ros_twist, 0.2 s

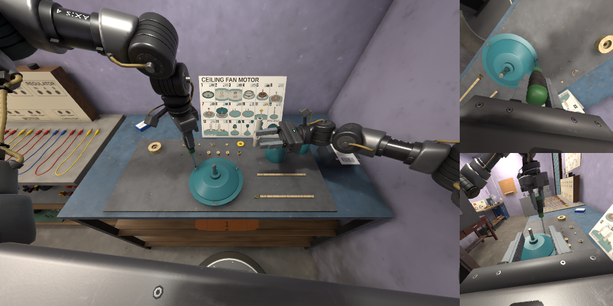R 509 -62 218, -18 98 -6, 98 18 0, 50. L 480 183 214, 0 0 -100, 77 64 1, 29. Base. Head 6 50. Camera 127 8 588, 64 6 -77, 10 -100 0

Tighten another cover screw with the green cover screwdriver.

right_twist: {linear: {x: 0.000, y: 0.000, z: 0.000}, angular: {x: 0.00, y: 0.00, z: 0.00}}
right_gripper: {position: 0.050}
left_twist: {linear: {x: -0.003, y: -0.001, z: -0.013}, angular: {x: 0.00, y: 0.00, z: -0.98}}
left_gripper: {position: 0.000}
cmd_vel: {linear: {x: 0.000, y: 0.000}, angular: {z: 0.00}}
head: {pan: 0.00, tilt: 0.00}
